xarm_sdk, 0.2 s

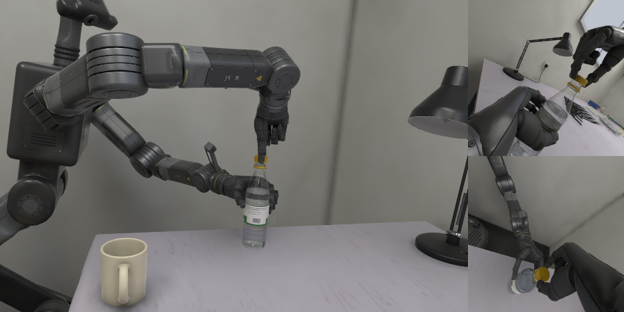R 519 -358 225, 0 0 -100, 30 95 0, 14, tips 15 27 124, 15 67 125, 7 45 63, -10 43 56, -22 42 51. L 520 -349 111, -9 -98 -20, -97 13 -21, 51, tips 15 -13 124, 21 -81 125, 5 -77 125, -12 -74 121, -27 -75 109. Camera 223 -1197 407, 26 94 -21, 97 -25 6
right.set_servo_cartesian([518.7, -357.7, 225.3, 180.0, -0.1, 162.4])
right.set_gripper_position(126)
right.move_thumb(14.8, 26.7, 124.2)
right.move_index(14.7, 66.7, 125.4)
right.move_middle(6.7, 45.1, 62.6)
right.move_ring(-10.0, 42.9, 55.9)
right.move_little(-21.8, 41.7, 51.1)
left.set_servo_cartesian([519.7, -349.3, 111.0, -134.1, -73.1, -142.3])
left.set_gripper_position(455)
left.move_thumb(15.3, -12.7, 124.2)
left.move_index(21.1, -80.9, 125.2)
left.move_middle(5.0, -77.4, 125.4)
left.move_ring(-12.1, -73.9, 121.4)
left.move_little(-27.5, -74.8, 109.2)

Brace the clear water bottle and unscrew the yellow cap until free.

right.set_servo_cartesian([518.8, -358.0, 225.1, 179.9, -0.2, 162.5])
right.set_gripper_position(0)
right.move_thumb(16.2, 45.3, 119.1)
right.move_index(17.5, 48.5, 119.9)
right.move_ring(-10.1, 43.2, 55.7)
right.move_little(-21.1, 40.8, 51.8)
left.set_servo_cartesian([519.8, -349.6, 108.4, -134.8, -73.0, -141.6])
left.set_gripper_position(321)
left.move_thumb(14.9, -46.7, 116.1)
left.move_index(20.3, -62.0, 122.1)
left.move_middle(4.4, -64.1, 122.3)
left.move_ring(-11.3, -71.6, 121.1)
left.move_little(-27.4, -74.6, 109.3)
